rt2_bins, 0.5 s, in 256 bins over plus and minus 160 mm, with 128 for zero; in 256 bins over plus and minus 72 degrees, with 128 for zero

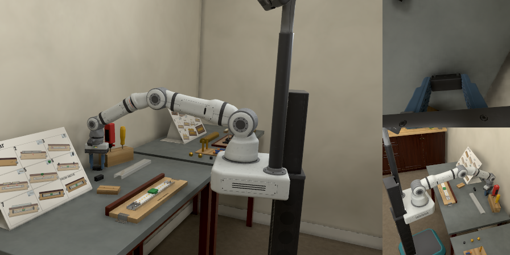R 785 -117 23, -1 0 -100, 99 17 0, 45. Base. Camera 35 1494 587, 16 -97 -20, -98 -17 3

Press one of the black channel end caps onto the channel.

0 84 139 173 128 128 122 174 128 128 128
